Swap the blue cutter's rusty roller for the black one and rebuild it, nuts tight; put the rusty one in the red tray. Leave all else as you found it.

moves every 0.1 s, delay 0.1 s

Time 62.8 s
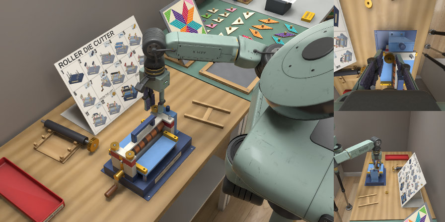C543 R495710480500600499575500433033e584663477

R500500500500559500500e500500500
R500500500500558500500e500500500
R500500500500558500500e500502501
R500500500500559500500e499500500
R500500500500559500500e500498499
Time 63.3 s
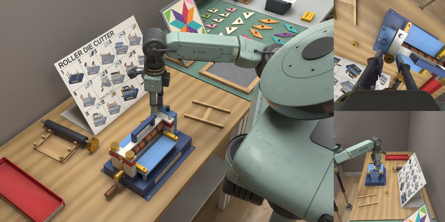C543 R495710480500600500474500404033e585663477

R500500500500560500500e499502501
R500500500500558500500e500500500
R500500500500559500500e499499500
R500500500500560500500e499503502
R500500500500558500500e499500500
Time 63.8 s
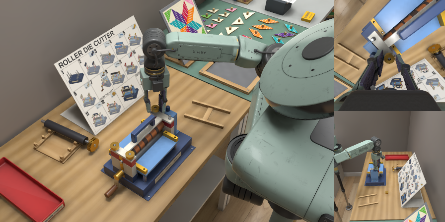C543 R495710480500600500402500483033e585663477

R500500500500559500500e499500500
R500500500500558500500e500498499
R500500500500558500500e500497499
R500500500500555500500
R500500500500534500500
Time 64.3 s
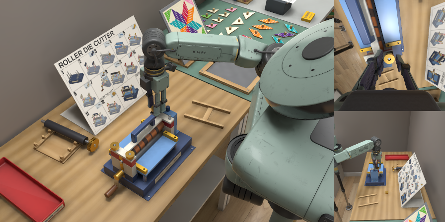C543 R495710480500600500441500581033e584662477

R500500500500511500500
R500500500
hold
R500500500500500500489
hold
hold
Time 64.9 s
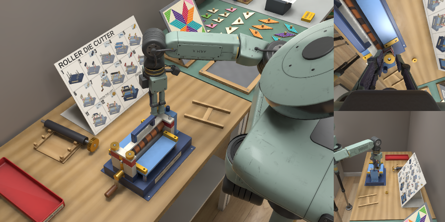C543 R495710480500600500459500591033e585659475

hold
hold
hold
R500500500500496500500
R500500500500475500500e498515508
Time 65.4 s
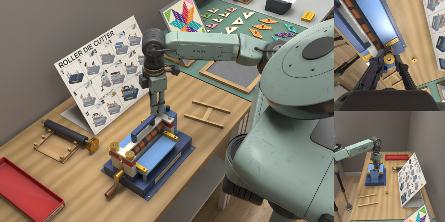C543 R495710480500600500458500591026e585659475

R500500499500453500500
R500500499500442500500
R500500500500441500500
R500500500500441500500e497514506
R500500500500442500500e498507503
